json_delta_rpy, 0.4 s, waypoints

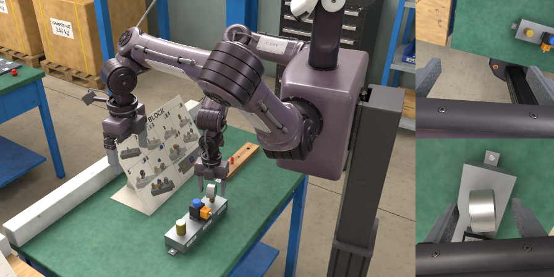R 375 -18 104, 0 -1 -100, -99 -16 0, 67. L 428 343 469, 0 0 -100, 0 -100 0, 110. Base. Camera -108 1040 1064, 36 -76 -54, -91 -41 -2

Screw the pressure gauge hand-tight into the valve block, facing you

{"right": {"position": {"x": 0.8, "y": 0.6, "z": 0.1}, "rotation": {"roll": 0.3, "pitch": -0.2, "yaw": -0.1}, "grip": 0.18}, "left": {"position": {"x": 0.0, "y": 0.1, "z": 0.0}}, "base": {"forward": 0.0, "left": 0.1, "turn_left": 0.0}}
